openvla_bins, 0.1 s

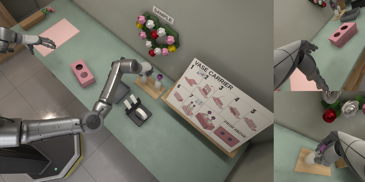R 46 -112 1158, 0 40 91, 84 -49 22, 18, tips 16 32 135, 25 66 136, 7 66 136, -11 65 131. L -620 -266 1195, 10 37 92, -93 36 -4, 104, tips 8 19 130, 26 -127 128, 6 -132 132, -14 -129 126. Base. Camera 1930, 0 -40 -91

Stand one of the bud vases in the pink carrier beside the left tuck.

128 128 128 128 128 128 4 129 136 126 128 125 127 128 126 127 128 128 128 128 128 128 128 128 128 254 128 128 128 128 128 128 128 128 128 128 128 128 128 128 128
